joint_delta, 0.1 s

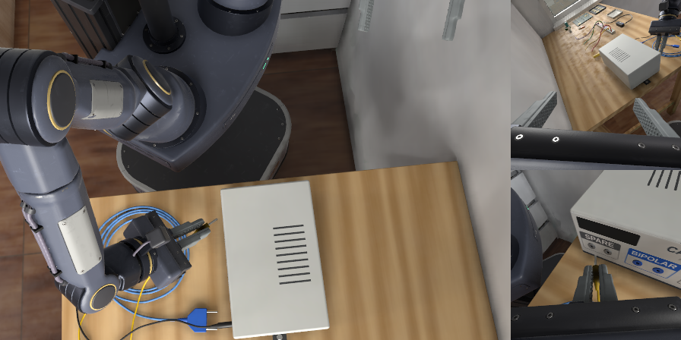R joints 28 8 -40 125 35 71 26, 253 -325 49, 34 69 -64, 90 -44 0, 9. L joints -24 -1 -9 108 39 51 73, 406 34 300, 29 -81 -51, -90 -6 -42, 110. Torso joints 448. Camera 412 -410 922, -14 25 -96, 88 48 0

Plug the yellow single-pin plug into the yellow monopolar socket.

R520512489468558500528491
